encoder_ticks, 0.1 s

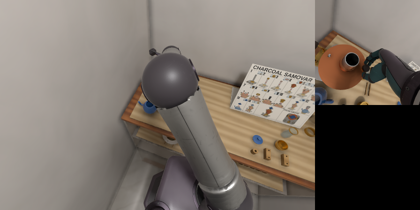R joints -63 44 -39 91 1 26 46, 568 289 256, -1 -1 -100, 99 -13 -1, 28, tips 14 25 124, 24 67 125, 6 68 126, -10 42 56, -22 42 51. Torso joints 748. Base. Camera 5 180 858, 48 18 -86, 35 -94 0
1332,2547,1603,3078,2055,2344,2570,28,14,25,124,24,67,125,6,68,126,-10,42,56,-22,42,51,748,0,0,2048

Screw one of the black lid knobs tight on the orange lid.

1580,2454,1885,3129,2047,2210,2212,29,14,25,124,24,68,125,6,68,126,-10,41,60,-21,40,56,748,0,0,2048
